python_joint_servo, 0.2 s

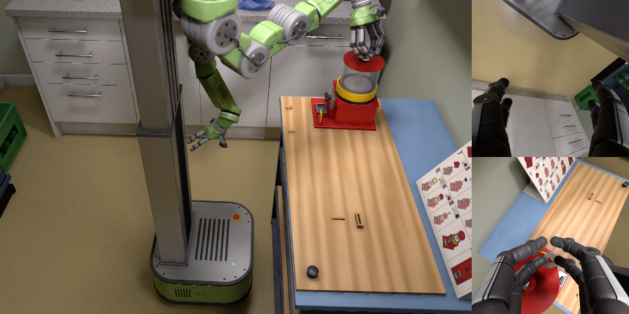R joints -44 41 49 21 28 -150 -119, 565 93 1181, 28 -45 -85, -85 -53 1, 4, tips 18 -12 145, 18 8 144, -18 14 146, -18 -15 146. L joints -3 -40 42 23 147 62 -150, -2 258 611, -44 24 -87, -80 -55 25, 126, tips 18 74 147, 18 -74 147, -18 -74 147, -18 74 147. Torso joints 831. Base. Camera 176 -1183 1939, -2 71 -70, 100 4 1
right.servo_j([-0.770, 0.711, 0.851, 0.361, 0.482, -2.618, -2.084])
right.gripper.move(0.004)
right.move_thumb(0.018, -0.012, 0.145)
right.move_index(0.018, 0.008, 0.144)
right.move_middle(-0.018, 0.014, 0.146)
right.move_ring(-0.018, -0.015, 0.146)
left.servo_j([-0.049, -0.704, 0.728, 0.410, 2.570, 1.089, -2.623])
left.gripper.move(0.126)
left.move_thumb(0.018, 0.074, 0.147)
left.move_index(0.018, -0.074, 0.147)
left.move_middle(-0.018, -0.074, 0.147)
left.move_ring(-0.018, 0.074, 0.147)
torso.move(0.831)
base.move(0.000, 0.000, 0.000)

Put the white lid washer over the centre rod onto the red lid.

right.servo_j([-0.805, 0.837, 0.717, 0.388, 0.421, -2.542, -2.219])
right.gripper.move(0.000)
right.move_thumb(0.018, -0.002, 0.141)
right.move_index(0.018, -0.006, 0.137)
right.move_middle(-0.018, -0.005, 0.137)
right.move_ring(-0.018, 0.004, 0.137)
